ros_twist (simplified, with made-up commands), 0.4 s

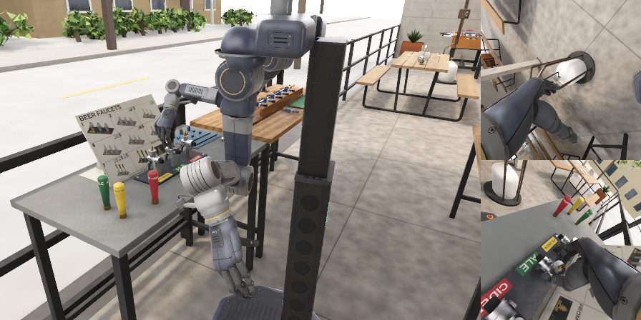R 520 -193 115, 0 0 -100, -6 100 0, 24, tips 15 26 124, 24 65 125, 6 65 125, -10 40 64, -21 39 58. L -28 462 138, -58 -43 -69, 5 -87 49, 96, tips 15 12 123, 21 -106 124, 4 -106 125, -13 -107 122, -28 -104 102. Base. Camera -182 1053 682, 27 -87 -42, -95 -30 3

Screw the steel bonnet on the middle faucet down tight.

right_twist: {linear: {x: 0.000, y: 0.000, z: -0.001}, angular: {x: 0.00, y: 0.00, z: -1.02}}
right_gripper: {position: 0.009}
right_thumb: {thumb_x: 0.000, thumb_y: 0.002, thumb_z: 0.000}
right_index: {index_x: 0.000, index_y: -0.003, index_z: 0.000}
right_middle: {middle_x: 0.000, middle_y: -0.002, middle_z: -0.001}
right_ring: {ring_x: 0.000, ring_y: 0.000, ring_z: -0.007}
right_little: {little_x: 0.001, little_y: 0.003, little_z: -0.006}
left_twist: {linear: {x: 0.000, y: 0.000, z: 0.000}, angular: {x: 0.00, y: 0.00, z: 0.00}}
left_gripper: {position: 0.096}
left_thumb: {thumb_x: 0.000, thumb_y: 0.000, thumb_z: 0.000}
left_index: {index_x: 0.000, index_y: 0.000, index_z: 0.000}
left_middle: {middle_x: 0.000, middle_y: 0.000, middle_z: 0.000}
left_ring: {ring_x: 0.000, ring_y: 0.000, ring_z: 0.000}
left_little: {little_x: 0.000, little_y: 0.000, little_z: 0.000}
cmd_vel: {linear: {x: 0.000, y: 0.000}, angular: {z: 0.000}}
